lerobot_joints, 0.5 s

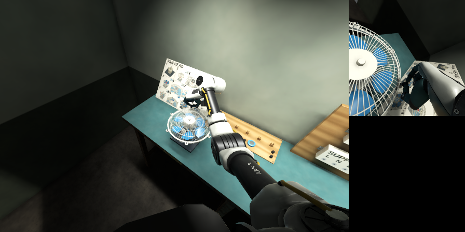R joints 46 13 61 36 -77 -60, 653 -285 139, 18 -11 -98, 64 77 3, 2, tips 18 34 106, 18 57 108, 7 45 63, -10 43 56, -22 42 51. Torso joints 430. Base. Head -15 46. Camera 72 -25 708, 67 -18 -72, -26 -97 0
{"j1.pos": 46.2, "j2.pos": 13.0, "j3.pos": 61.0, "j4.pos": 35.9, "j5.pos": -76.8, "j6.pos": -59.6, "grip.pos": 2, "thumb_x.pos": 17.5, "thumb_y.pos": 34.2, "thumb_z.pos": 106.0, "index_x.pos": 18.4, "index_y.pos": 57.4, "index_z.pos": 108.1, "middle_x.pos": 6.7, "middle_y.pos": 44.8, "middle_z.pos": 62.6, "ring_x.pos": -10.0, "ring_y.pos": 43.3, "ring_z.pos": 55.6, "little_x.pos": -21.8, "little_y.pos": 41.7, "little_z.pos": 51.1, "t1.pos": 430.4, "forward.pos": 0.0, "left.pos": 0.0, "turn_left.pos": 0.0, "pan.pos": -15.0, "tilt.pos": 45.9}

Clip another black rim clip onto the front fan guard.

{"j1.pos": 47.0, "j2.pos": 12.9, "j3.pos": 57.9, "j4.pos": 36.1, "j5.pos": -75.7, "j6.pos": -60.7, "grip.pos": 0, "thumb_x.pos": 17.9, "thumb_y.pos": 39.1, "thumb_z.pos": 103.3, "index_x.pos": 19.5, "index_y.pos": 50.8, "index_z.pos": 104.6, "middle_x.pos": 6.8, "middle_y.pos": 44.8, "middle_z.pos": 62.6, "ring_x.pos": -10.3, "ring_y.pos": 42.7, "ring_z.pos": 55.8, "little_x.pos": -21.2, "little_y.pos": 41.0, "little_z.pos": 51.3, "t1.pos": 430.4, "forward.pos": -0.1, "left.pos": -0.1, "turn_left.pos": 0.0, "pan.pos": -14.9, "tilt.pos": 46.0}
